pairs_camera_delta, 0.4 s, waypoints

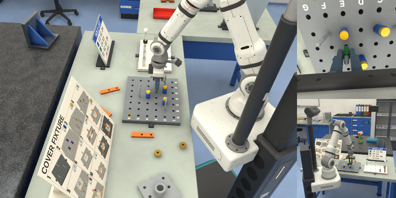R 41 -67 1351, -4 71 70, -3 70 -71, 15. Base. Camera 1816, 4 -71 -70

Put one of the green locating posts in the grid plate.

position x=-1 y=+2 z=+3 rotation rx=+0.0 ry=-0.6 rz=-0.1 grip=-7 | base forward=+1 left=+0 turn_left=+0.0
